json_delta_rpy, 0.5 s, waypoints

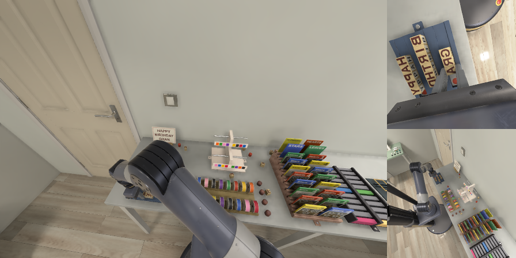R 290 451 33, 0 -18 -98, -100 1 0, 21. Base. Camera 25 163 730, 76 7 -65, 10 -100 0

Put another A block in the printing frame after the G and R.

{"arm": {"position": {"x": -0.4, "y": -0.2, "z": 0.3}, "rotation": {"roll": -0.1, "pitch": 0.0, "yaw": 0.0}, "grip": 0.32}}
